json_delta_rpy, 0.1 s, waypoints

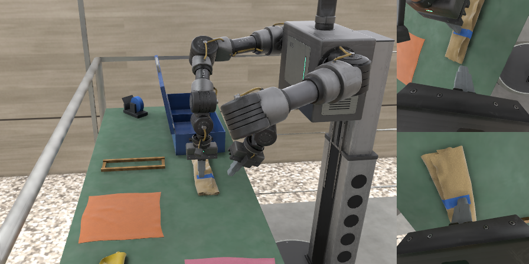R 469 26 28, 0 0 -100, 100 -2 0, 0. L 380 138 95, 42 -31 -85, -91 -13 -40, 0. Base. Camera 642 1306 786, -11 -90 -41, -99 13 0

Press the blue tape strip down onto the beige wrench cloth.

{"right": {"position": {"x": -1.6, "y": -0.9, "z": 16.4}, "rotation": {"roll": 0.5, "pitch": 0.6, "yaw": 0.0}}, "left": {"position": {"x": 0.4, "y": 0.0, "z": -0.1}}, "base": {"forward": 0.0, "left": 0.0, "turn_left": 0.1}}
